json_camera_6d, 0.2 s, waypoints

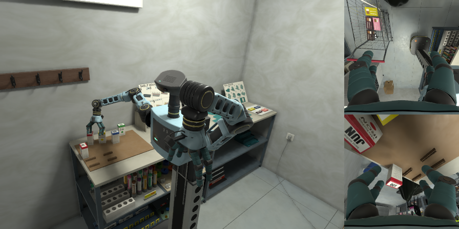R -584 138 1602, -12 99 10, 97 13 -19, 82, tips 18 -49 131, 19 49 131, -19 49 131, -19 -49 131. L 48 154 620, -6 91 41, -61 -36 71, 112, tips 19 66 131, 19 -66 131, -19 -66 131, -19 66 131. Base. Camera 969, 6 -91 -40
{"right": {"position": [-0.584, 0.138, 1.602], "rotation": [0.202, -0.076, 0.976, 0.972, 0.135, -0.190], "gripper": 0.082, "thumb": [0.018, -0.049, 0.131], "index": [0.019, 0.049, 0.131], "middle": [-0.019, 0.049, 0.131], "ring": [-0.019, -0.049, 0.131]}, "left": {"position": [0.048, 0.154, 0.620], "rotation": [-0.790, 0.204, -0.579, -0.611, -0.356, 0.707], "gripper": 0.112, "thumb": [0.019, 0.066, 0.131], "index": [0.019, -0.066, 0.131], "middle": [-0.019, -0.066, 0.131], "ring": [-0.019, 0.066, 0.131]}, "base": [0.000, 0.000, 0.000]}

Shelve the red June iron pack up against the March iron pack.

{"right": {"position": [-0.625, 0.120, 1.634], "rotation": [0.633, 0.035, 0.773, 0.727, 0.314, -0.610], "gripper": 0.082, "thumb": [0.018, -0.049, 0.131], "index": [0.019, 0.049, 0.131], "middle": [-0.019, 0.049, 0.131], "ring": [-0.019, -0.049, 0.131]}, "left": {"position": [0.048, 0.154, 0.620], "rotation": [-0.790, 0.204, -0.579, -0.611, -0.356, 0.708], "gripper": 0.112, "thumb": [0.019, 0.066, 0.131], "index": [0.019, -0.066, 0.131], "middle": [-0.019, -0.066, 0.131], "ring": [-0.019, 0.066, 0.131]}, "base": [0.000, 0.000, 0.000]}
